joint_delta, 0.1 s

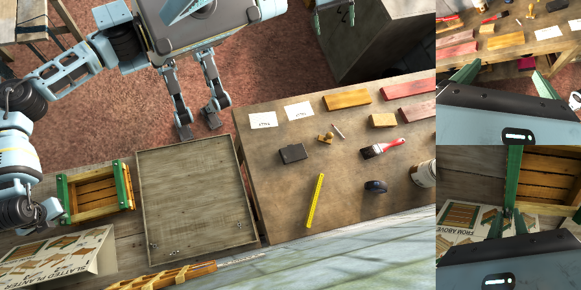R joints 141 75 -105 67 -88 94 163, 486 -646 130, 0 -2 -100, -15 99 -2, 22. L joints -6 29 91 137 98 -88 133, 255 520 183, 81 -11 -58, -39 -84 -39, 110. Torso joints 313. Base. Camera 730 -250 964, -28 17 -94, 44 90 3

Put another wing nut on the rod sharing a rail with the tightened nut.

R503500502500499504500500 L500500500500500500500500 B500500500
